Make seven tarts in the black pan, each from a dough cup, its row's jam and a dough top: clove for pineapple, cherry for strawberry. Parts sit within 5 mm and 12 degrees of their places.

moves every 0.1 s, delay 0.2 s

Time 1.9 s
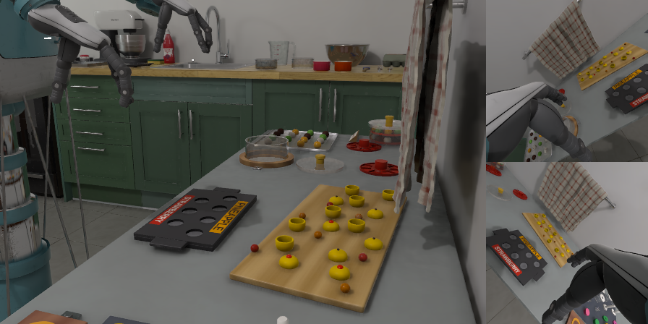C516 R439517423500600500598500482096t515488623i521606624m504606625e357509414 L461501520500600500402500518096t515512623i521394624m504394625e434467596

hold
B504500497
B516501491
B531502482
B544502474
B553502469
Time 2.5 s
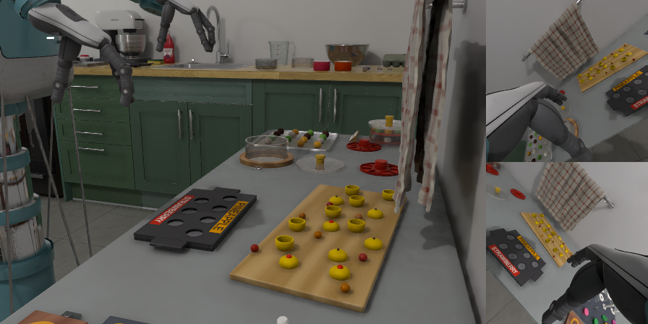C516 R441516422501600500598500480096t515488623i521606624m504606625e358509413 L465500517501600500402501520096t515512623i521394624m504394625e437467595

B556503467
B554503467
B548502471
B539502477
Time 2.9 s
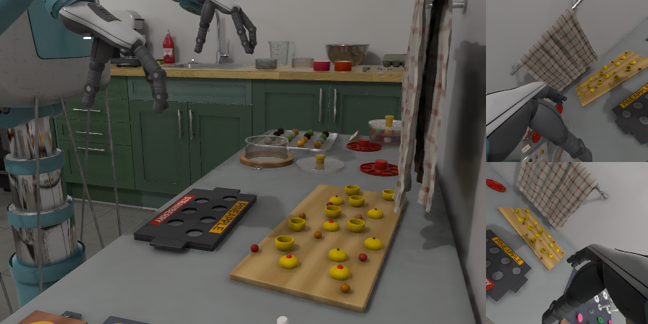C516 R456517410500600500596500471096t515488623i521606624m504606625e372509410 L490501503500600500404500529096t515512623i521394624m504394625e467467584

B525501485
B510500494
hold
hold
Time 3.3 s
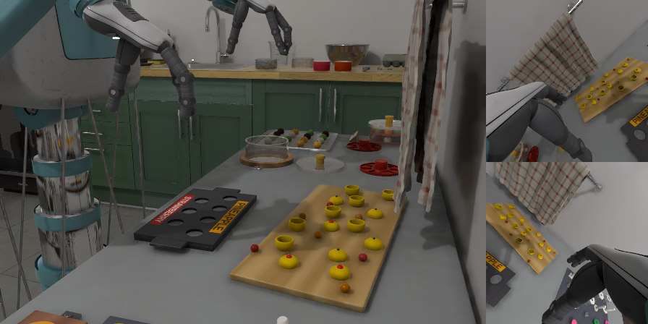C516 R466517401500600500594500465096t515488623i521606624m504606625e382509406 L505501492500600500406500535096t515512623i521394624m504394625e490467573

hold
hold
hold
hold
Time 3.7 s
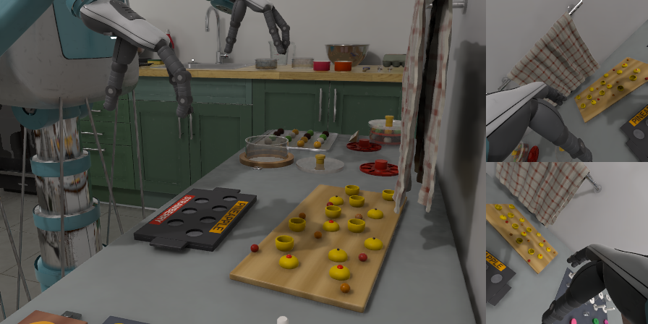C516 R465517402500600500594500466096t515488623i521606624m504606625e382509406 L504501492500600500406500535096t515512623i521394624m504394625e490467573

R505500503500497500500t500502501i500498501m500497500 L505500497500502500500t500498501i500502501m500503500
R512500507500494500500t500508501i500492501m500492500 L512500493500505500500t500492501i500508501m500508500
R520500511500491500500t500511501i500489501m500488500 L519500489500509500500t500489501i500511501m500512500
R527500515500488500500t500512500i500487500m500488500 L525500486500511500500t500488500i500513500m500512500
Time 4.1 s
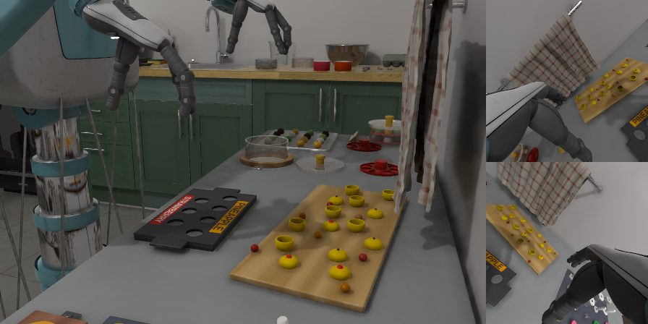C516 R466517402500600500595500468096t515489623i521604625m504605625e383509406 L505501492500600500407500536096t515511623i521396625m504395625e490467573

R536500521500486500500t500512500i500489500m500488500 L533500481500512500500t500488500i500511500m500512500
R543500525500486500500t500512500i500489500m500488500 L540500477499512500500t500488500i500511500m500512500
R546500526500486500500t500507500i500490500m500488500 L544499475499512500500t500493500i500510500m500512500
R547500527500487499500i500499500m500500499 L544500474500512499500i500501500m499500500
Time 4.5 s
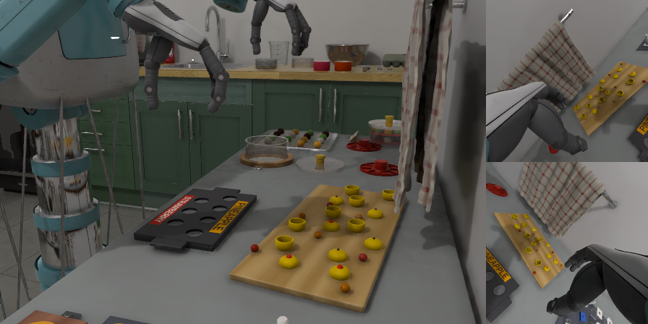C516 R479517410500600500599500485070t515504624i521589625m504590625e393508405 L517501485500600501414499551070t515496624i521411625m504411625e492466570

R547500527500487499500t500501500i500499500m500499500 L543500474500512499500t500499500i500501500m500501500e509491473
R547500527501486499500t500505500i500497500m500497500e539483500 L543501474499512500500t500495500i500503500m500503500
R547500527501486499500t500502500i500497500m500497500e539477493 L544501475499511500500t500498500i500503500m500503500
R545501526500486500500e538472489 L543505475499511499500
